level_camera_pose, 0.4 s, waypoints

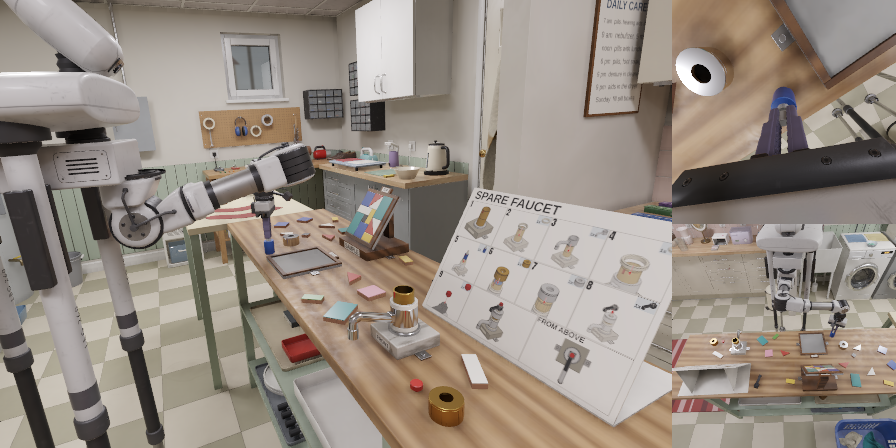R -254 370 1268, -1 100 0, 0 0 -100, 9. Base. Camera 439, -1 26 96, 100 6 0
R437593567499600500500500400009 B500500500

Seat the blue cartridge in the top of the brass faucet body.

R437590567499600500500500400000
